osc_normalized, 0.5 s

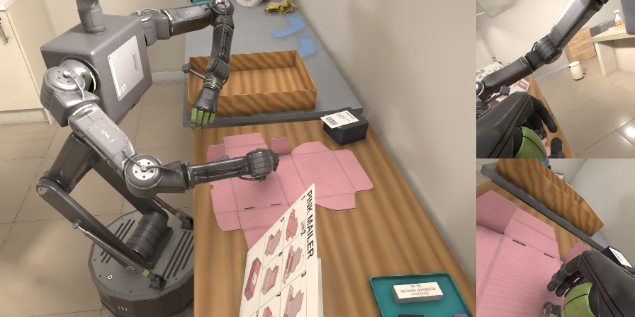R 524 -33 816, -2 23 -97, -10 97 23, 15, tips 15 32 125, 21 61 125, 4 62 125, -12 62 122, -28 63 110. L 286 19 918, -22 -42 -88, -23 90 -37, 1, tips 17 -35 106, 18 -59 108, 6 -44 74, -10 -40 66, -21 -39 60. Base. Camera 746 -954 1639, -24 74 -62, 96 28 -3

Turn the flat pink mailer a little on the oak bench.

[0.000, 0.000, 0.000, 0.000, 0.000, 0.000, 0.69, 0.000, 0.000, 0.000, 0.000, 0.000, 0.000, 0.000, 0.000, 0.000, 0.000, 0.000, 0.000, 0.000, 0.000, 0.000, -0.013, 0.205, -0.126, 0.337, -0.057, 0.040, 0.98, 0.000, 0.000, 0.000, 0.000, 0.000, 0.000, 0.000, 0.000, 0.000, 0.000, 0.000, 0.000, 0.000, 0.000, 0.000, 0.000, 0.000, 0.000]
